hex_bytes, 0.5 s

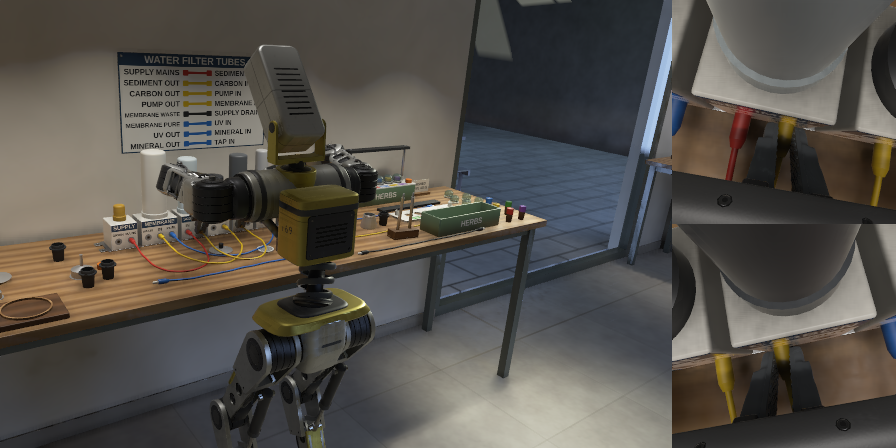R -299 688 2027, -29 88 38, 81 1 59, 13. L -424 687 1936, -28 88 39, 81 -1 59, 13. Base. Camera 727, 2 31 95, 100 -7 0

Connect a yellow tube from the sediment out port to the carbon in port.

7F97FB804800800800C877F97FB803800800800C74800800800
